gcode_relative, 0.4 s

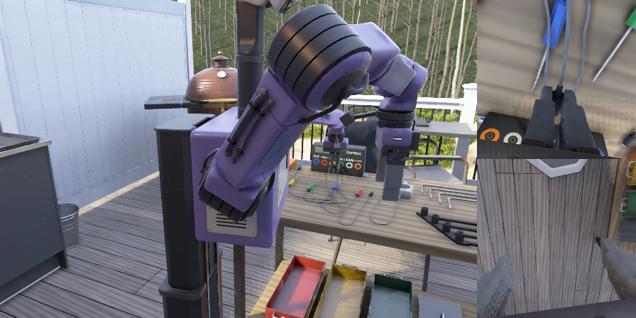R 350 -79 299, 0 0 -100, 0 100 0, 94. L 272 700 87, 3 20 -98, -99 13 0, 11. Base. Camera 219 -807 563, -23 93 -29, 97 24 -1

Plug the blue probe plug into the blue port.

T2 G91 G1 X-62.5 Y60.7 Z2.1 A0.2 B0.1 C-2.9 S0.0
